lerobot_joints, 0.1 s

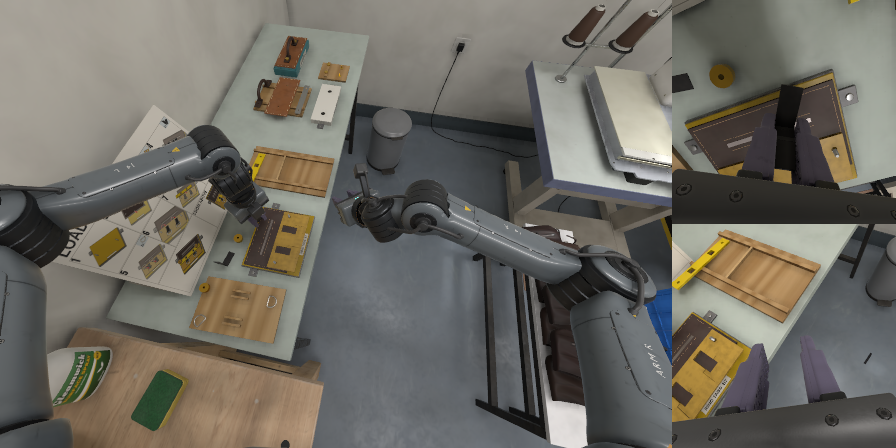R joints 63 32 -76 108 -48 -45 -75, 554 -6 969, 61 36 -71, 51 -86 0, 34. L joints 86 38 -104 87 -74 -2 9, 524 240 890, 0 0 -100, 77 -64 0, 20. Torso joints 440. Base. Camera 220 2 1550, 41 2 -91, 4 -100 0
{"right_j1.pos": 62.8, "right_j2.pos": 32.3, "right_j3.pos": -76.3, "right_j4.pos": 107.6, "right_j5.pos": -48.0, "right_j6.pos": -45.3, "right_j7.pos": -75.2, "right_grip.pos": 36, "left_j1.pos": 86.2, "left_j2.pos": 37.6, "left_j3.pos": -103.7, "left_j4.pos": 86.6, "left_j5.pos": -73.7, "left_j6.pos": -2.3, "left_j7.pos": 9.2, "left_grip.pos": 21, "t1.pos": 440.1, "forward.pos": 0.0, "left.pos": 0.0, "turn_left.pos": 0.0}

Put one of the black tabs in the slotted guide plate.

{"right_j1.pos": 62.7, "right_j2.pos": 32.4, "right_j3.pos": -76.3, "right_j4.pos": 107.6, "right_j5.pos": -47.9, "right_j6.pos": -45.4, "right_j7.pos": -75.3, "right_grip.pos": 36, "left_j1.pos": 87.5, "left_j2.pos": 31.6, "left_j3.pos": -105.8, "left_j4.pos": 87.6, "left_j5.pos": -72.8, "left_j6.pos": -1.3, "left_j7.pos": 30.2, "left_grip.pos": 0, "t1.pos": 440.9, "forward.pos": 0.0, "left.pos": 0.2, "turn_left.pos": 0.0}
